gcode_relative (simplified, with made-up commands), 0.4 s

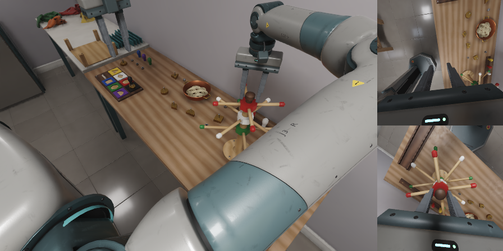R 686 -201 342, -1 0 -100, -18 98 0, 44. L 521 211 498, 0 0 -100, 95 -31 0, 44. Base. Camera 113 -325 803, 56 39 -74, 52 -85 -5

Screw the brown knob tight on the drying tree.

T1 G91 G1 X-0.3 Y-0.5 Z-0.3 A0.0 B0.0 C46.7 S43.7
